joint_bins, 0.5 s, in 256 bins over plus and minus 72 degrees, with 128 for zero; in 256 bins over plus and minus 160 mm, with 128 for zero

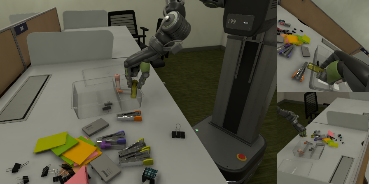R joints 115 13 44 84 -104 -65 119, 598 -64 106, 12 0 -99, 73 -68 9, 6, tips 16 35 113, 20 64 113, 6 50 63, -12 47 56, -26 45 52. Torso joints 652. Camera 912 377 381, -52 -70 -49, -79 61 -3

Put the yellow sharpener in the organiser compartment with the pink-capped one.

133 130 118 126 139 108 111 0 128 125 129 127 132 129 128 128 128 128 128 128 128 129 127 128
